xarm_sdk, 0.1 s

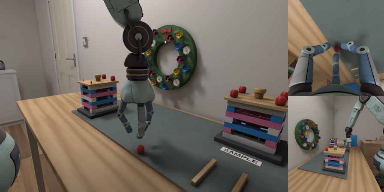R 332 -206 70, 1 0 -100, 52 -85 0, 32, tips 0 -24 147, 20 12 146, -21 12 147. Base. Camera 53 -525 283, 67 70 -25, 73 -69 1
arm.set_servo_cartesian([332.4, -205.5, 70.0, -179.9, -0.4, 31.4])
arm.set_gripper_position(191)
arm.move_thumb(0.0, -24.0, 146.7)
arm.move_index(20.5, 11.8, 146.1)
arm.move_middle(-20.9, 12.3, 146.8)
base.move(0.0, 0.0, 0.0)

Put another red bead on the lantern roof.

arm.set_servo_cartesian([323.0, -228.6, 60.0, -180.3, -0.1, 31.5])
arm.set_gripper_position(192)
arm.move_thumb(0.0, -24.3, 146.3)
arm.move_index(20.6, 11.8, 146.0)
arm.move_middle(-21.1, 12.6, 146.3)
base.move(-0.1, -0.2, 0.0)
